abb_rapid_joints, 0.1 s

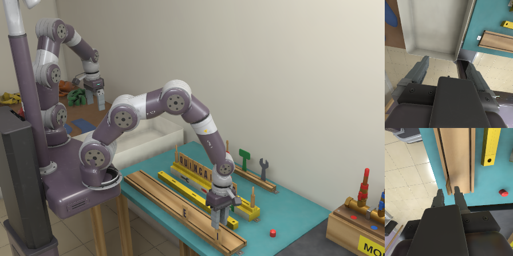R joints 40 38 22 95 -7 28 -124, 344 -447 944, -8 0 -100, 100 0 -8, 28. L joints 30 5 11 116 0 48 -30, 334 347 1150, 0 0 -100, 0 -100 0, 94. Torso joints 804. Base. Camera -475 -1314 1860, 58 70 -42, 77 -64 -2
T_ROB_R: MoveAbsJ [40.5,38.2,22.5,95.0,-6.7,28.1,-124.2], vmax, fine, tool0;
T_ROB_R: g_MoveTo 27.7;
T_ROB_L: MoveAbsJ [30.3,4.9,11.2,115.8,0.1,48.2,-30.4], vmax, fine, tool0;
T_ROB_L: g_MoveTo 94.0;
Set_torso [804.3];
Set_base [0.0,0.0,0.0];

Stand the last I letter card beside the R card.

T_ROB_R: MoveAbsJ [40.5,39.7,23.1,94.2,-7.0,26.8,-123.9], vmax, fine, tool0;
T_ROB_L: MoveAbsJ [30.2,4.9,11.2,115.8,0.1,48.2,-30.3], vmax, fine, tool0;
Set_base [-0.2,0.2,0.0];
